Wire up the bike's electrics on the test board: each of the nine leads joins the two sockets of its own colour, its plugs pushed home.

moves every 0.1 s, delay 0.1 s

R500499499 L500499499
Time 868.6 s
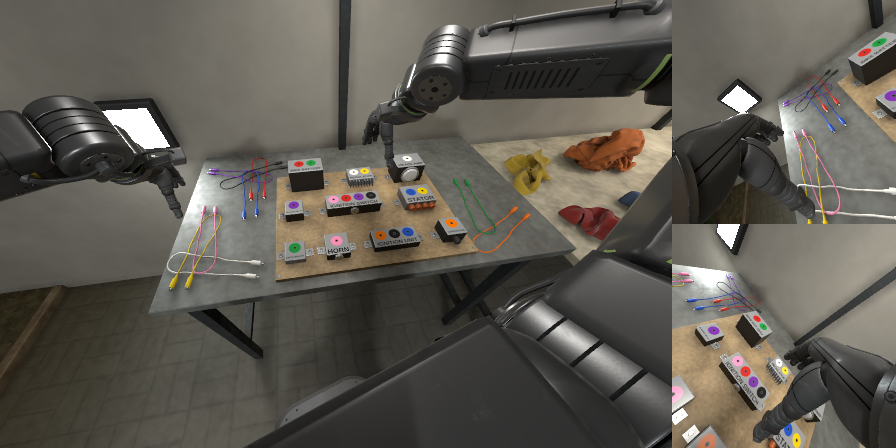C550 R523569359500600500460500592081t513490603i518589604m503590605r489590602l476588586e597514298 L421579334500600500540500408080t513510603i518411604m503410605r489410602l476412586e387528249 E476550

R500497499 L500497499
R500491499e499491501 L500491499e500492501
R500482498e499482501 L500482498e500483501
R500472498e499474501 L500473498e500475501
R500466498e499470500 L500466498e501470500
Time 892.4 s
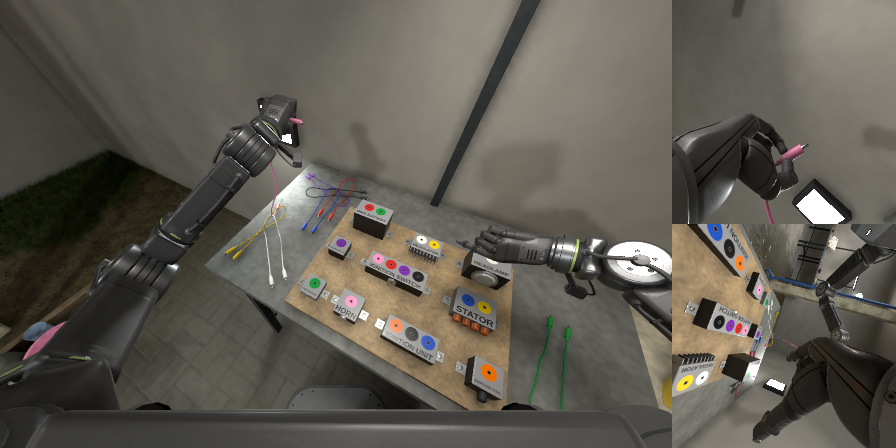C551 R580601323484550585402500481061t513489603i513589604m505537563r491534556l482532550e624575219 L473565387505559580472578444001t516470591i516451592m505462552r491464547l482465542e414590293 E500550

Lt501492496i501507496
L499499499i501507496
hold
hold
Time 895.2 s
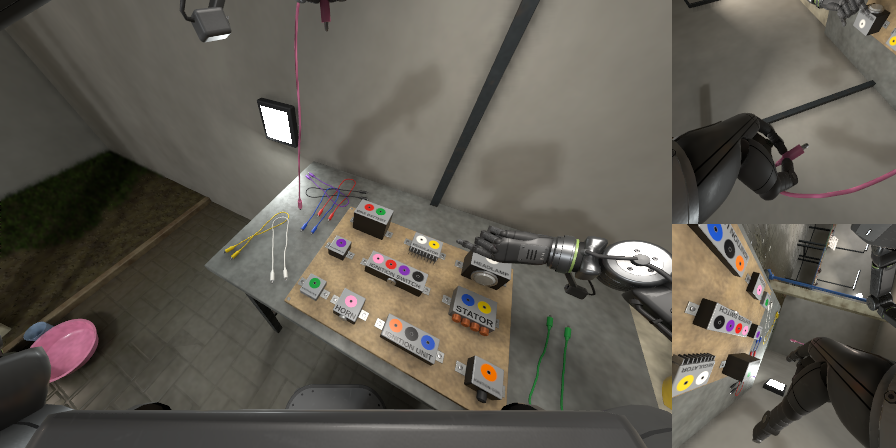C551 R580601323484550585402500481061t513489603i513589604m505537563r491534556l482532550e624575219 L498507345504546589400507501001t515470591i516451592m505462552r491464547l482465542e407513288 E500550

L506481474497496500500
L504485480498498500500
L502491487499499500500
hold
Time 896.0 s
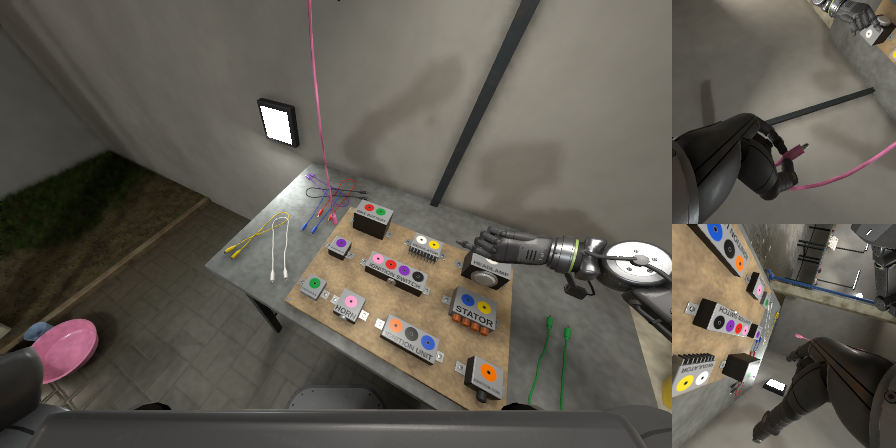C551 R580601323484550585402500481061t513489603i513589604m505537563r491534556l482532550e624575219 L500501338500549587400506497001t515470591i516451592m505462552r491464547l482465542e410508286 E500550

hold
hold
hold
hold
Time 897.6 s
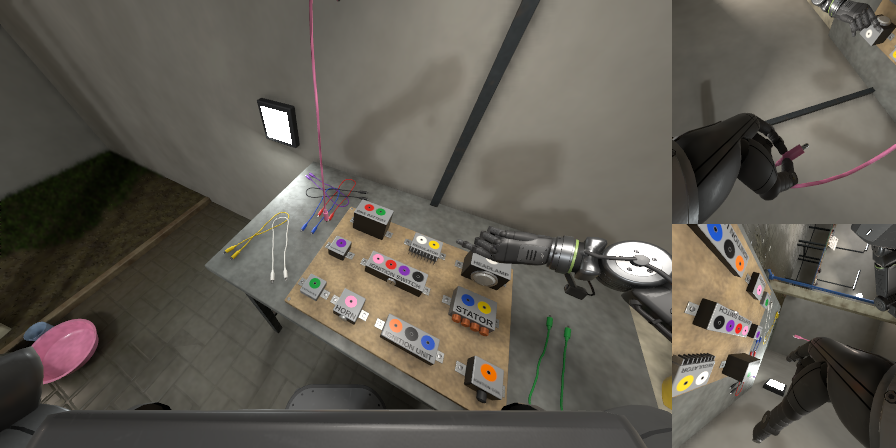C551 R580601323484550585402500481061t513489603i513589604m505537563r491534556l482532550e624575219 L500501338500549587400506497001t515470591i516451592m505462552r491464547l482465542e410508286 E500550

hold
hold
hold
hold
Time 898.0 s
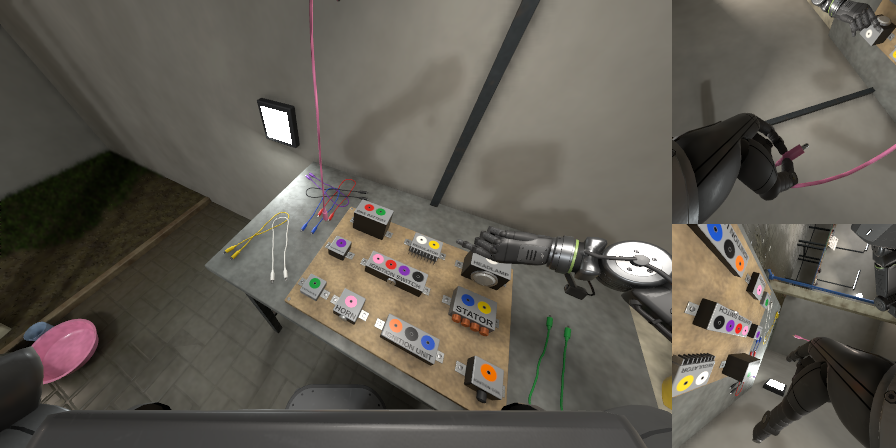C551 R580601323484550585402500481061t513489603i513589604m505537563r491534556l482532550e624575219 L500501338500549587400506497001t515470591i516451592m505462552r491464547l482465542e410508286 E500550

hold
hold
hold
hold
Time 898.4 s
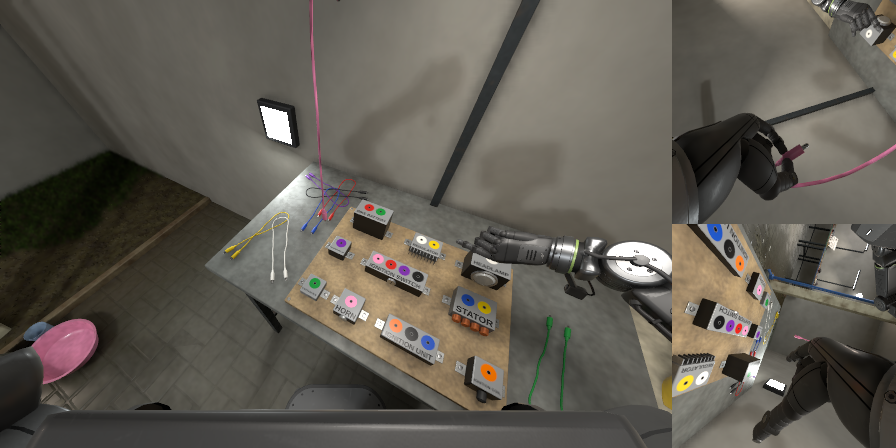C551 R580601323484550585402500481061t513489603i513589604m505537563r491534556l482532550e624575219 L500501338500549587400506497001t515470591i516451592m505462552r491464547l482465542e410508286 E500550

hold
hold
hold
hold
R498499499
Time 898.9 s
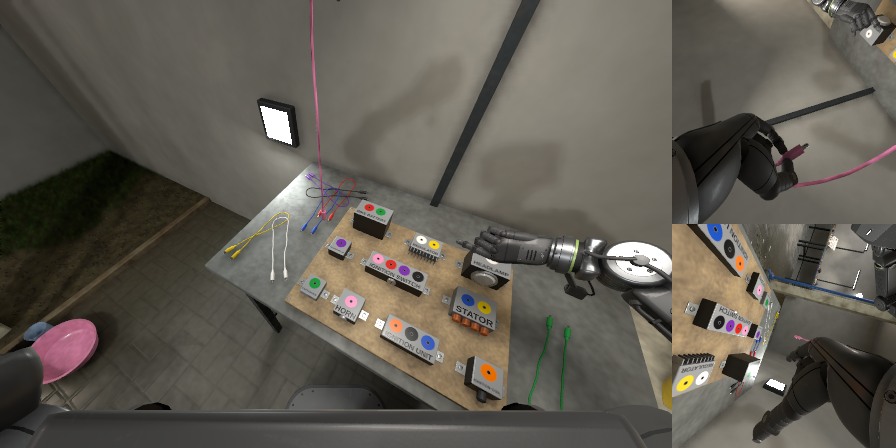C551 R580601323484550585402500482061t513489603i513589604m505537563r491534556l482532550e624575219 L500501338500549587400506497001t515470591i516451592m505462552r491464547l482465542e410508286 E500550

R496499500500500501500
R492499501501499503500e499505504
R487498503502498505500e499508506
R482498504502498507500e498512508
R476497505503497508500e497514512
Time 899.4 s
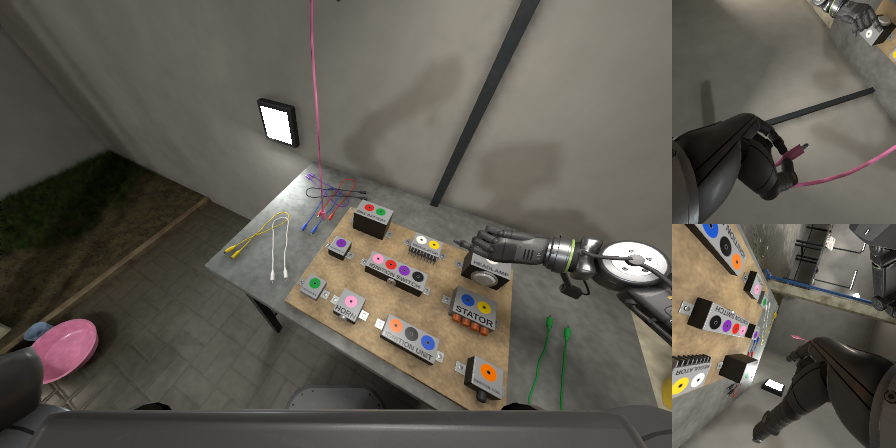C551 R578601324481548585402497480061t513489603i513589604m505537563r491534556l482532550e624577221 L500501338500549587400506497001t515470591i516451592m505462552r491464547l482465542e410508286 E500550

R471496506503496509500e497515514
R466494508504494511500e496517518
R461492509504493512500e495519522
R456490509505492513500e494520526
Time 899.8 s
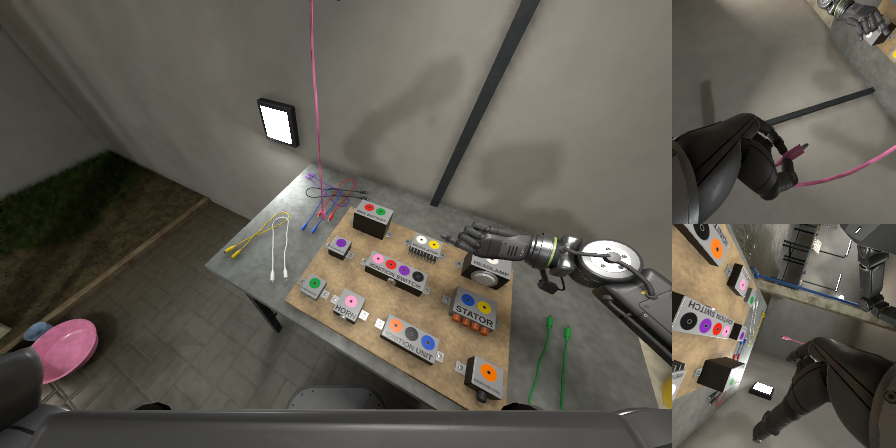C551 R568600326472543586404487476061t513489603i513589604m505537563r491534556l482532550e623582226 L500501338500549587400506497001t515470591i516451592m505462552r491464547l482465542e410508286 E500550

R450488508505491513500e494519530
R446485508505490514500e493517534
R442483506504488513500e492515539
R439481504504487512500e491512543
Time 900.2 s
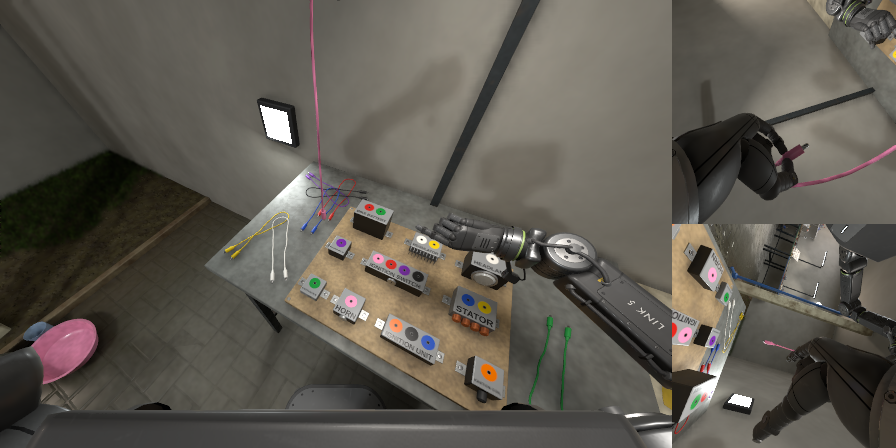C551 R551596329458533584410474465061t513489603i513589604m505537563r491534556l482532550e621588236 L500501338500549587400506497001t515470591i516451592m505462552r491464547l482465542e410508286 E500550

R437481501504486511500e491508546
R436480498504485509500e490503549
R437481495503484507500e490497550
R439483492503484504500e490491551
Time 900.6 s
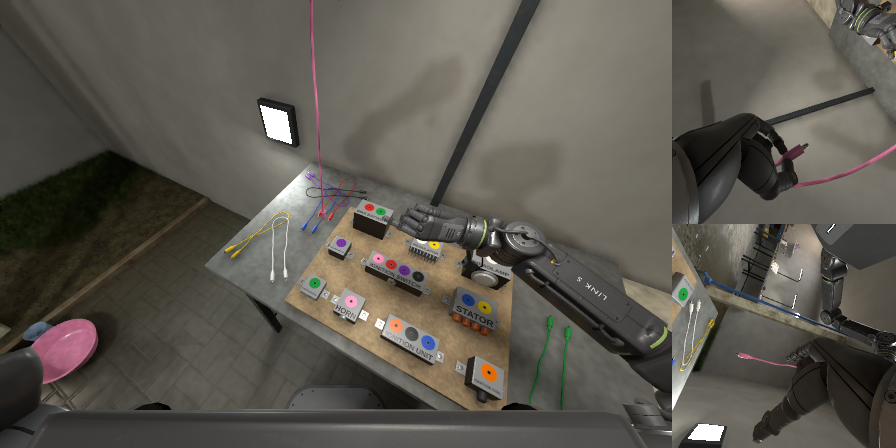C551 R531589330442524578420466451061t513489603i513589604m505537563r491534556l482532550e618589251 L500501338500549587400506497001t515470591i516451592m505462552r491464547l482465542e410508285 E500550

R443486489502484501500e490484551
R447490486502485498500e491478549
R454495485502486495500e491472546
R460500485502488492500e491467543
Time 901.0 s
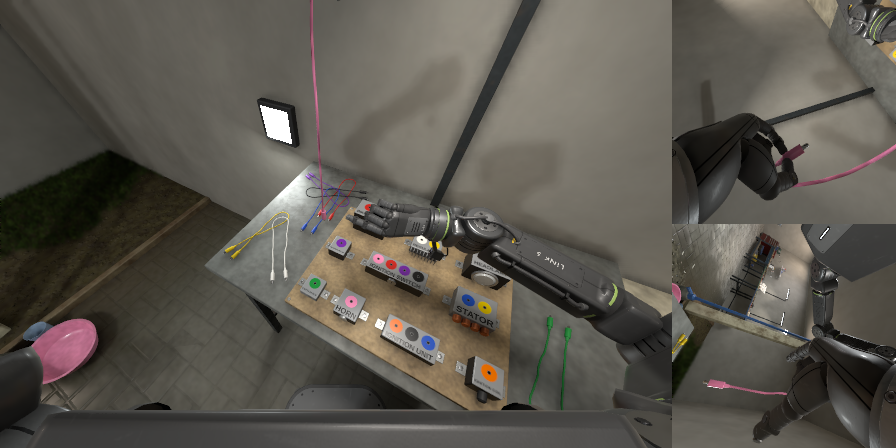C551 R512585327429521567430466437061t513489603i513589604m505537563r491534556l482532550e615583267 L500501338500549587400506497001t515470591i516451592m505462552r491464547l482465542e410508285 E500550

R468504487501490490500e492462539
R476508489501491488500e493459534
R485511492502494487500e493456529
R492514495502496486500e495456523
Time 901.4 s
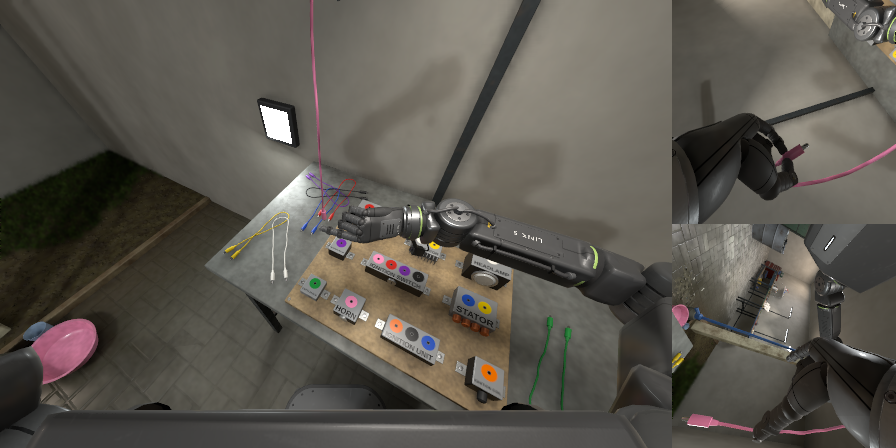C551 R501587322424528559435475428061t513489603i513589604m505537563r491534556l482532550e613571279 L500501338500549587400506497001t515470591i516451592m505462552r491464547l482465542e410508285 E500550

R499515498502498485500e494456519
R505515501502499485500e495459514
R510514504502501486500e496460510
R513513505502502487500e497462506 Le500501501
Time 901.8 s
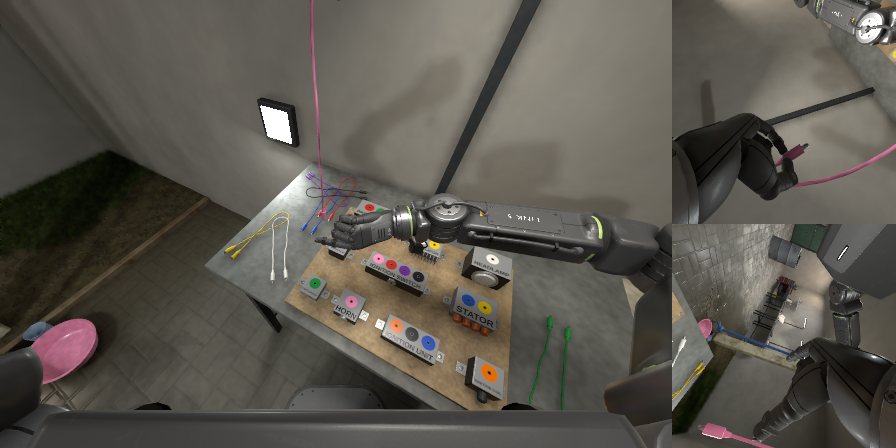C551 R501592322428538558434487426061t513489603i513589604m505537563r491534556l482532550e612557284 L500501338500549587400506497001t515470591i516451592m505462552r491464547l482465542e410508285 E500550

R515511507502503488500e498466503
R516509507502503489500e497469502
R515506506502503490500
R513504505502503492500
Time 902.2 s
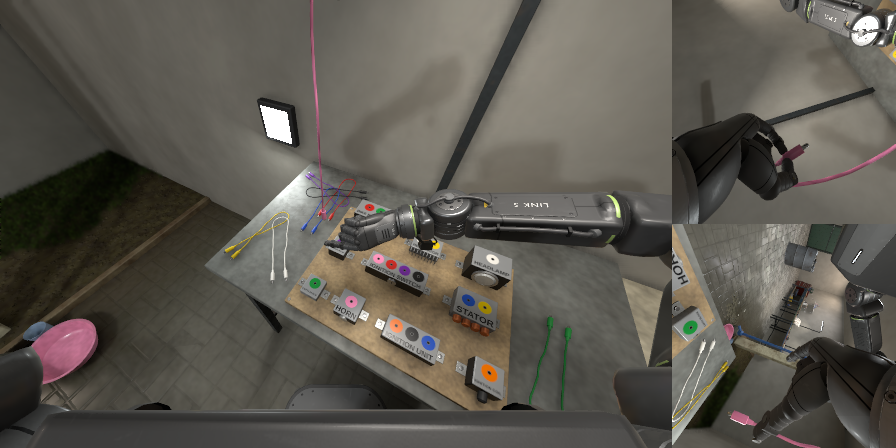C551 R506596325435546561430498428061t513489603i513589604m505537563r491534556l482532550e611547284 L500501338500549587400506497001t515470591i516451592m505462552r491464547l482465542e410508285 E500550

R509503503501502494500
R506502502
hold
hold
